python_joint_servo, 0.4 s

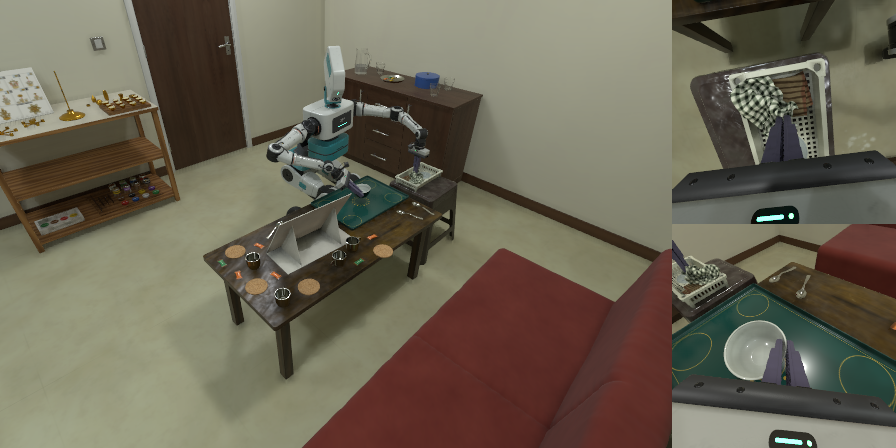R joints 53 86 -72 125 65 -27 27, 483 -270 79, 63 41 -66, 42 -89 -16, 7. L joints 89 27 -94 61 92 -85 -66, 594 216 61, 0 0 -100, -98 17 0, 2. Torso joints 26. Base. Camera 1454 -1897 1245, -46 66 -59, 81 59 2
right.servo_j([0.918, 1.496, -1.263, 2.176, 1.129, -0.478, 0.477])
right.gripper.move(0.007)
left.servo_j([1.554, 0.477, -1.648, 1.068, 1.600, -1.489, -1.155])
left.gripper.move(0.002)
torso.move(0.026)
base.move(0.000, 0.000, 0.000)

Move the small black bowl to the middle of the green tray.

right.servo_j([0.866, 1.487, -1.294, 2.125, 1.096, -0.402, 0.458])
right.gripper.move(0.000)
left.servo_j([1.533, 0.475, -1.650, 1.072, 1.588, -1.470, -1.149])
left.gripper.move(0.000)
